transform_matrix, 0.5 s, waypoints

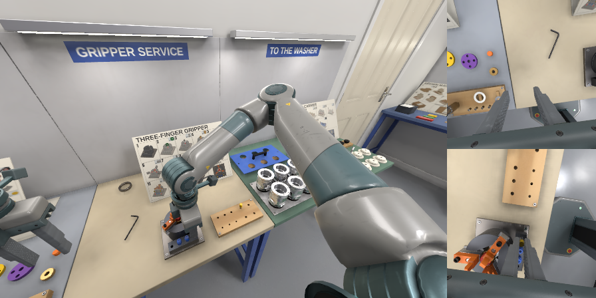R 414 -49 73, 0 0 -100, -100 -1 0, 10. L 460 296 161, 0 0 -100, 0 -100 0, 54. Base. Camera 136 -35 586, 75 -34 -57, -41 -91 0
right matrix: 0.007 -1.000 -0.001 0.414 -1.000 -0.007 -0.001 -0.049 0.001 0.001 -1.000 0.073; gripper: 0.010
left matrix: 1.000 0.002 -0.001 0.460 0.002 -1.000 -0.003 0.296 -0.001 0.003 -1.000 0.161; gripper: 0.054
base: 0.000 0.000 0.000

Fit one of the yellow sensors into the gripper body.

right matrix: 0.007 -1.000 0.000 0.414 -1.000 -0.007 0.000 -0.050 0.000 0.000 -1.000 0.063; gripper: 0.000
left matrix: 1.000 0.002 0.000 0.460 0.002 -1.000 -0.002 0.296 0.000 0.002 -1.000 0.161
